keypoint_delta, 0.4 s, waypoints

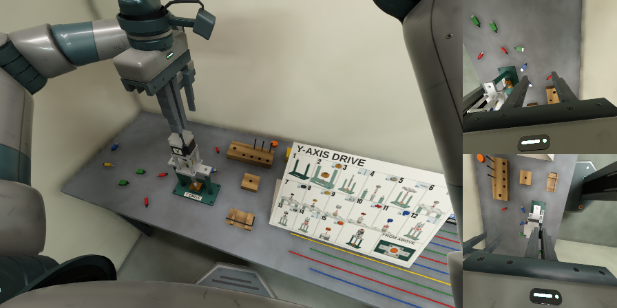R -120 257 299, -1 100 3, -31 2 -95, 7. L -161 391 522, 0 100 -1, 31 0 95, 60. Base. Head 9 50. Camera 1397, 0 77 64, 100 0 0

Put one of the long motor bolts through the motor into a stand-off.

R501544500497500497500500506 L500500500 B500500500 E500499
